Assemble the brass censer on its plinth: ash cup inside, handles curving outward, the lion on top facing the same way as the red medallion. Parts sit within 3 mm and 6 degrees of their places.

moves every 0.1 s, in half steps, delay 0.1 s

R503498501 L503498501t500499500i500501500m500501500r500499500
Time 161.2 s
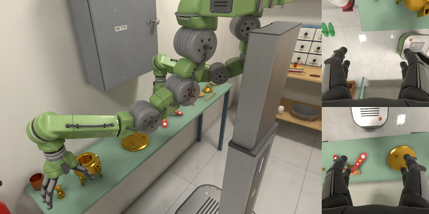C530 R497647507500600500432500426126t518426647i518574647m482574647r482426647e573601504 L418648368500600500568500574126t518574647i518426647m482426647r482574647e484601405

L504494488494506500500t500494500i500506500m500506500r500494500
L508488468484514497500t500488500i500512500m500512500r500488500
R504500499 L510478439471524496500t500492501i500504501m500504501r500496501
L512470415457532494500t500492502i500512503m500512503r500488503
L515462404451538492500t500503500i500502500m500502500r500498500
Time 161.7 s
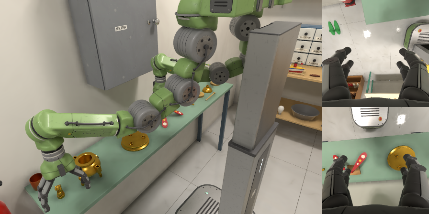C530 R497647507500600500432500426126t518426647i518574647m482574647r482426647e573601504 L419646362501599489574506567113t518564647i518435647m482435647r482565647e484600405

L516456401447542489500t500501499
L515446404446542485500t500500499i500499498m500499498r500501498
L517436409446538481500t500497499i500499499m500499499r500501499
L514426414448538478500t500487502i500518502m500518502r500482502
L514420419447536476500t500499500i500501500m500501500r500499500
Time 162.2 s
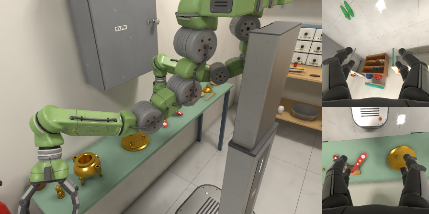C530 R498648507500600500432500426126t518426647i518574647m482574647r482426647e573601504 L423632334501583444595518527106t518561647i518439647m482439647r482561647e486602406

L514414425448534474500t500493501i500511501m500511501r500489501
L511406435449532469500t500505498i500492498m500492498r500508498
L510404444450532467500
L509402448449530465500t500505499
L508400457449526465500
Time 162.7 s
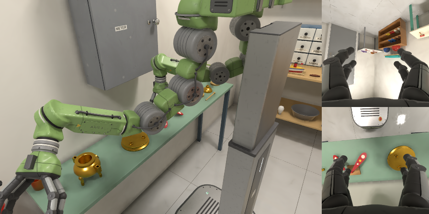C530 R498648507500600500432500426126t518426647i518574647m482574647r482426647e573601504 L425608315496551414600496493103t518560647i518441647m482441647r482559647e489603406

L504396469449524463500
L499398479450522461500
L498398484451520458500
L495400491451518458500
L491404503451516458500
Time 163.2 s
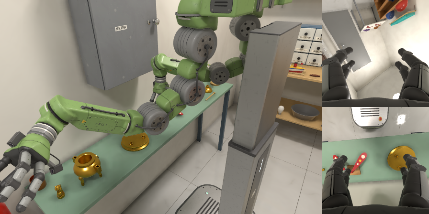C530 R498648507500600500432500426126t518426647i518574647m482574647r482426647e573601504 L424581308489513402588456484105t518561647i518439647m482439647r482561647e491604407

L487406511450514456500
L485408516450514456500
L481412524452512455500
L477420531452510455500
L471428538452510454500
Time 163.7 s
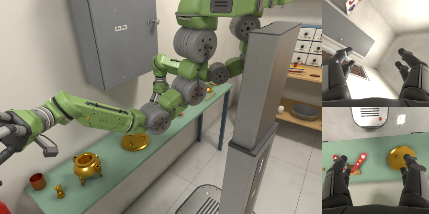C530 R498648507500600500432500426126t518426647i518574647m482574647r482426647e573601504 L419557312475479405562422501105t518561647i518439647m482439647r482561647e493604407

Re498502501 L469434543452510454500e511494507
L466440548450508456500
L464446553450508456500
L459458557452506455500
L456466562452506455500
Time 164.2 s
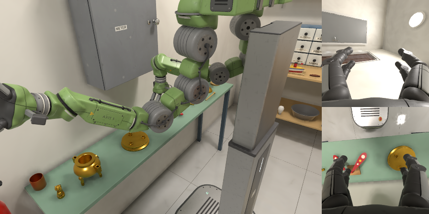C530 R498648507500600500432500426126t518426647i518574647m482574647r482426647e573601504 L408541324455456422527410535105t518561647i518439647m482439647r482561647e495603409

L453474565450506456500
L454480567450506456500
L453490570450506456500
L450502575450508456500
L449514578450508456500
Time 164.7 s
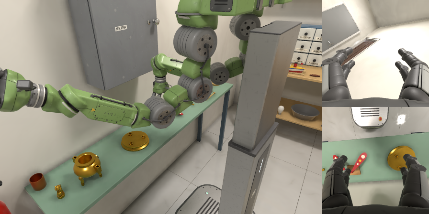C530 R497648507500600500432500426126t518426647i518574647m482574647r482426647e573601504 L394537342433449446496429570106t518561647i518439647m482439647r482561647e497600411

L448520580450508456500
L450530579449510457500
L452542581449512459500
L455554582451512458500
L456558584451512458500
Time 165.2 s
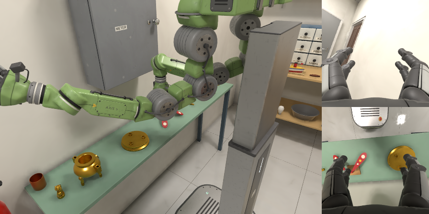C530 R498648507500600500432500426126t518426647i518574647m482574647r482426647e573601504 L380545364412461472483472594106t518561647i518439647m482439647r482561647e500594415

L459566582451514458500
L466574582449516459500
L471584580449518459500
L476590581451520458500e494504508
L481596579452520460500
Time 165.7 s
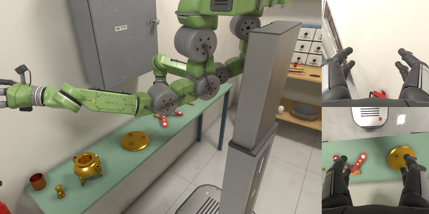C530 R498648507500600500432500426126t518426647i518574647m482574647r482426647e573601504 L370563384401485494491516598106t518561647i518439647m482439647r482561647e501591418

L489600576452522460500
L496602573452524460500
L504604571454526459500
L511608568454526459500
L517608566454526459500
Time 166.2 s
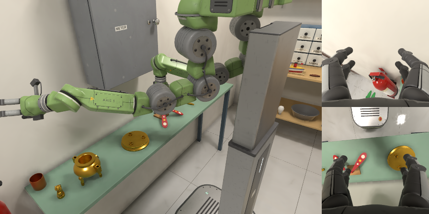C530 R498648507500600500432500426126t518426647i518574647m482574647r482426647e573601504 L367594406404527513526556579106t518561647i518439647m482439647r482561647e499591420

L526606561454528461500
L534604554456530460500
L541604549456530460500
L545602548456530460500
L551596541456532460500
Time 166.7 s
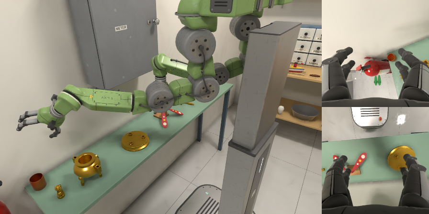C530 R498648507500600500432500426126t518426647i518574647m482574647r482426647e573601504 L375623420424563516563565541106t518561647i518439647m482439647r482561647e498591424

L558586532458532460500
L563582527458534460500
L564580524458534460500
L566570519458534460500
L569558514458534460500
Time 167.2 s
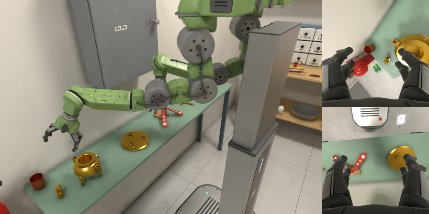C530 R498648507500600500432500426126t518426647i518574647m482574647r482426647e573601504 L388644427452587506588548501106t518561647i518439647m482439647r482561647e496591428

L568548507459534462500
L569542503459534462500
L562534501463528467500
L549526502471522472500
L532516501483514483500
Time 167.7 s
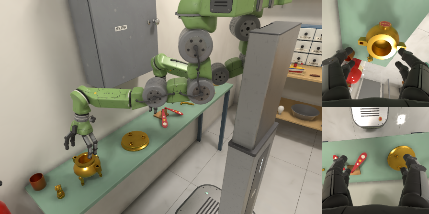C530 R498648507500600500432500426126t518426647i518574647m482574647r482426647e573601504 L407658428483596480592508460106t518561647i518439647m482439647r482561647e494591433

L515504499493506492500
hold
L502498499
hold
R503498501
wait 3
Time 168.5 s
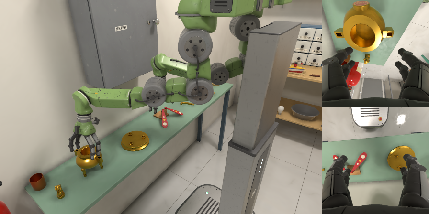C530 R497647507500600500432500426126t518426647i518574647m482574647r482426647e573601504 L410660428488596475590500456106t518561647i518439647m482439647r482561647e494591435

hold
hold
L504496501
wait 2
L504498505
L499496526500498500500
L494496549500496500500
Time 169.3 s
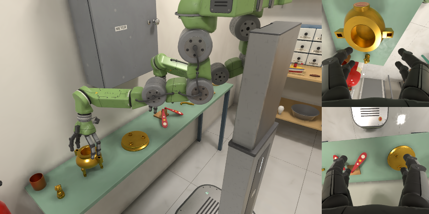C530 R497647507500600500432500426126t518426647i518574647m482574647r482426647e573601504 L410659429488596475590500456106t518561647i518439647m482439647r482561647e494591435

L491494563500494500500
Re498498501 L494496561500494500500e481502524
L495496540
L501498515
hold
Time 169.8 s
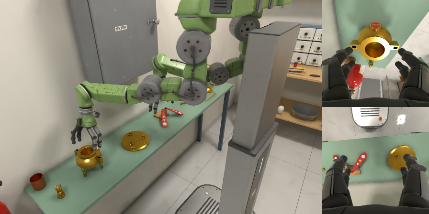C530 R497648508500600500432500426126t518426647i518574647m482574647r482426647e573601504 L407659442489596474592500460106t518561647i518439647m482439647r482561647e490590440

hold
hold
hold
hold
L501520497
